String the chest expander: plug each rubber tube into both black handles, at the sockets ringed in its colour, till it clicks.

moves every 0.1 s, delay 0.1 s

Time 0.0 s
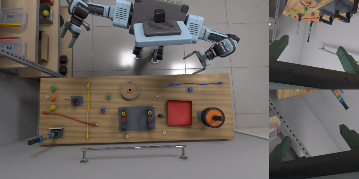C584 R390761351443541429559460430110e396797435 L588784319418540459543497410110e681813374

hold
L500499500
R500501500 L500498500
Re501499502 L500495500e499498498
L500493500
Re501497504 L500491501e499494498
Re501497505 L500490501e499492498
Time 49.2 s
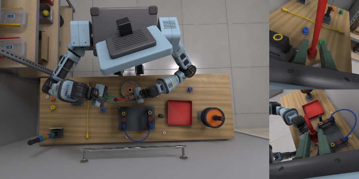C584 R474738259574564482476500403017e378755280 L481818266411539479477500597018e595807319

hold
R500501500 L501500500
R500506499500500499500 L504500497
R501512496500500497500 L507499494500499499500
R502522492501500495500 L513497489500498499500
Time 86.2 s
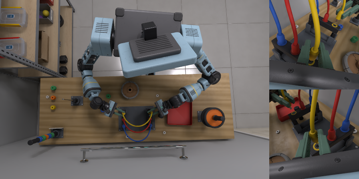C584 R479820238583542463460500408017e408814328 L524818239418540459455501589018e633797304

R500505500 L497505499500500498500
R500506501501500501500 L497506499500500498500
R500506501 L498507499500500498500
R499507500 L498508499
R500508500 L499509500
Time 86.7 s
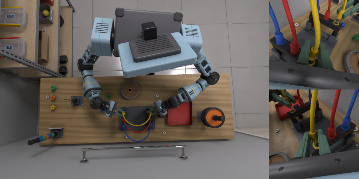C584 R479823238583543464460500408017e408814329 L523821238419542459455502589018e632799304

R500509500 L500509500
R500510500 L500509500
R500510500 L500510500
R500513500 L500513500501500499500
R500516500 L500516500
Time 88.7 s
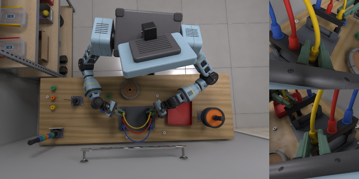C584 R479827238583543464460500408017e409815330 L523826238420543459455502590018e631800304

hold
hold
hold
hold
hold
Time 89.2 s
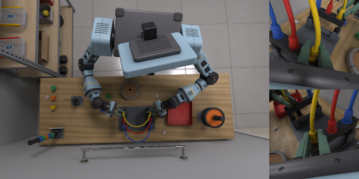C584 R479827238583543464460500408017e409815330 L523826238420543459455502590018e631800304

hold
hold
hold
hold
hold
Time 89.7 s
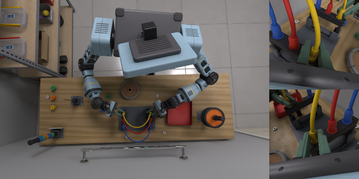C584 R479827238583543464460500408017e409815330 L523826238420543459455502590018e631800304

hold
R500503501 L500503501
R499506502499500500513 L500506501500500500513
hold
hold
hold
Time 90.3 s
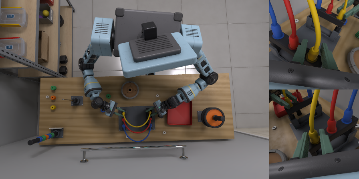C584 R478829239583543464460500408030e409816331 L523827238419543459455502590031e631800305

hold
R497500502 L503500502
R492497504 L508497504
R485492507 L515492508
R479486510501500501503 L519485511500500499503
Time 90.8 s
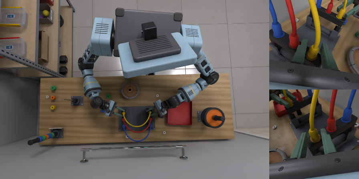C584 R476828240583543464460500408030e407814333 L525826240420543459455502589031e634798306

R477479515501500503500e481490511 L520476512
R478474519502500505506 L517467512501500497506
R481469523504500507500 L512458512503500495500
R483466526505500510505 L508453511504500494504
R485467528505499511500 L505453510504500493500
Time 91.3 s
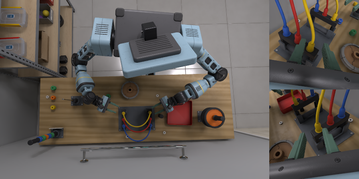C584 R464814249578552465459500409042e393805337 L534809246422549460455502589042e643786307

R487470526504499511500 L503456509503500493500e503478483
R490477520503500508500 L502466507502500495500
R493484513503500505500 L502478505502500497500
R497493507 L501490502
L500496500500500499503
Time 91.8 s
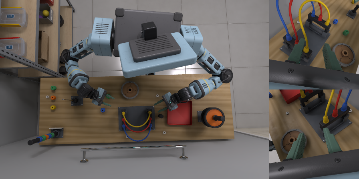C584 R459801260570565469459500409042e385795338 L536792250428558462455502589042e644779302

hold
hold
hold
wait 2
R500500500500500501500
L500501500
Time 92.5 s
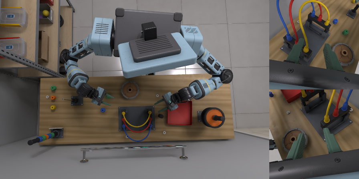C584 R459801260569565469460500408042e385795338 L536791250428558462455503589045e644779301

hold
hold
hold
hold
hold
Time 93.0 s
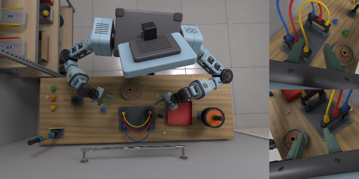C584 R459800260569565469460500408042e385795338 L536791250428558462455503589045e644779301

hold
hold
hold
hold
hold
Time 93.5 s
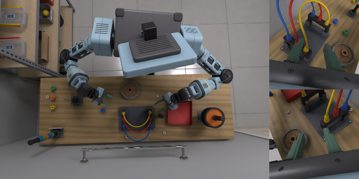C584 R459800260569565469460500408042e385795338 L536791250428558462455503589045e644779301

done
